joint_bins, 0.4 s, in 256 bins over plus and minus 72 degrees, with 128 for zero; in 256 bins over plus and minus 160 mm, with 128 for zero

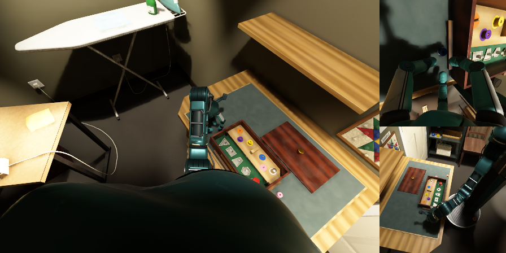R joints -23 24 100 -17 -96 164, 501 89 51, -7 -43 -90, -89 -37 25, 31, tips 0 -24 153, 20 12 153, -21 12 152. Torso joints 623. Base. Camera 91 29 703, 47 22 -86, 43 -90 0

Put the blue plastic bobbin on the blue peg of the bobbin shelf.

128 127 129 128 128 128 30 128 134 128 123 125 128 133 125 128 128 128 128 128
